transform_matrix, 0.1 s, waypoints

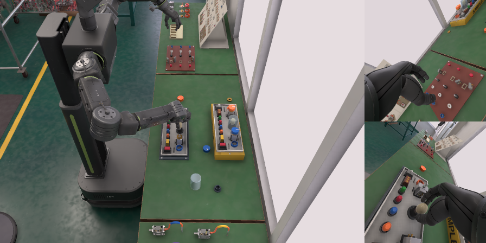R 442 -248 57, 0 -1 -100, 31 95 -1, 28, tips 13 19 105, 20 60 106, 6 60 105, -8 34 55, -18 33 50. L 393 358 191, 0 0 -100, -97 26 0, 36, tips 13 -15 105, 20 -64 106, 6 -64 105, -9 -34 55, -18 -33 50. Base. Camera 451 -1184 1090, 0 68 -74, 100 1 1
right matrix: -0.952 0.307 -0.001 0.442 0.307 0.952 -0.010 -0.248 -0.002 -0.010 -1.000 0.057; gripper: 0.028; thumb: 0.013 0.019 0.105; index: 0.020 0.060 0.106; middle: 0.006 0.060 0.105; ring: -0.008 0.034 0.055; little: -0.018 0.033 0.050
left matrix: -0.259 -0.966 0.000 0.393 -0.966 0.259 0.000 0.358 0.000 0.000 -1.000 0.191; gripper: 0.036; thumb: 0.013 -0.015 0.105; index: 0.020 -0.064 0.106; middle: 0.006 -0.064 0.105; ring: -0.009 -0.034 0.055; little: -0.018 -0.033 0.050
base: 0.000 0.000 0.000

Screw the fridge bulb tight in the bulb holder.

right matrix: -0.970 -0.244 0.001 0.441 -0.244 0.970 -0.001 -0.246 -0.001 -0.001 -1.000 0.057; gripper: 0.029; thumb: 0.012 0.019 0.105
left matrix: -0.259 -0.966 0.000 0.393 -0.966 0.259 0.000 0.359 0.000 0.000 -1.000 0.191; gripper: 0.037; thumb: 0.012 -0.014 0.105
base: 0.000 0.001 0.000
